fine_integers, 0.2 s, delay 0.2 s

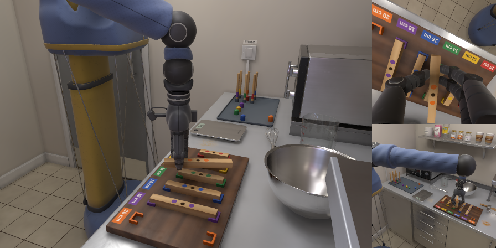R 598 -692 97, 0 2 -100, -27 96 3, 16, tips 0 -19 176, 15 20 178, -15 20 178. Base. Camera 808 -1371 498, -25 89 -38, 96 27 0
59831,-69156,9689,4346,-31101,-396,1614,0,-1861,17644,1517,2005,17756,-1517,1999,17797,0,0,0

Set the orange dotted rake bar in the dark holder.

58841,-79878,10023,1224,-31388,-423,147,0,99,16801,1517,512,17203,-1517,376,17217,-2,6,-1
